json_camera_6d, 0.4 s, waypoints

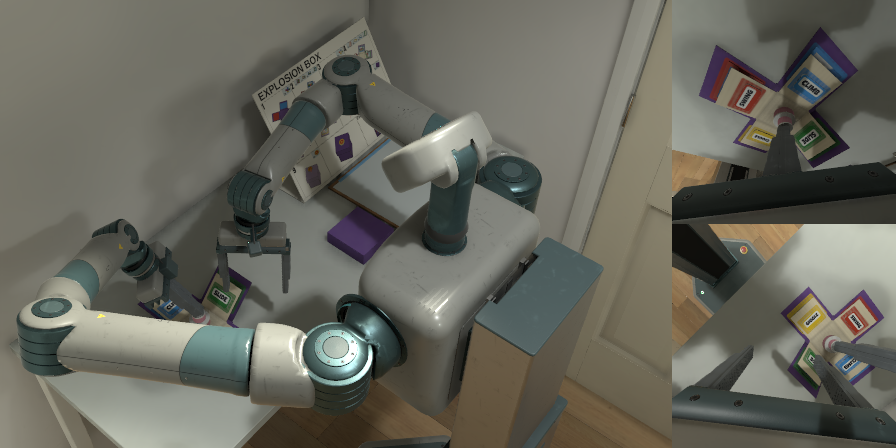R -167 127 1694, -3 71 70, -100 -2 -1, 111. L -296 181 1716, 47 57 67, -9 -73 68, 0. Base. Camera 1431, 0 -68 -73
{"right": {"position": [-0.167, 0.127, 1.694], "rotation": [-0.008, 0.700, -0.714, -1.000, -0.025, -0.013], "gripper": 0.111}, "left": {"position": [-0.296, 0.181, 1.716], "rotation": [-0.875, 0.385, 0.293, -0.091, -0.726, 0.682], "gripper": 0.000}, "base": [0.000, 0.000, 0.000]}

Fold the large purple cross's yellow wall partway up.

{"right": {"position": [-0.176, 0.199, 1.651], "rotation": [0.602, 0.581, -0.548, -0.799, 0.444, -0.406], "gripper": 0.111}, "left": {"position": [-0.296, 0.183, 1.718], "rotation": [-0.877, 0.382, 0.293, -0.089, -0.727, 0.681], "gripper": 0.000}, "base": [0.000, 0.000, 0.000]}
